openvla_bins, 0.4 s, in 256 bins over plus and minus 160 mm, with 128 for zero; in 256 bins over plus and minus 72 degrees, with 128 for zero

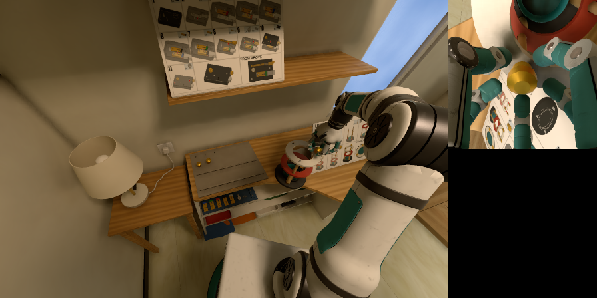R 451 0 769, 0 65 76, 31 -72 62, 44, tips 0 -30 146, 29 -10 147, 18 24 147, -18 24 147, -29 -9 146. Camera 817, 0 -66 -75

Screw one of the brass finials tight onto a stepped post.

128 128 128 128 76 69 52 128 133 128 124 130 127 125 124 127 132 123 128 131 129 128
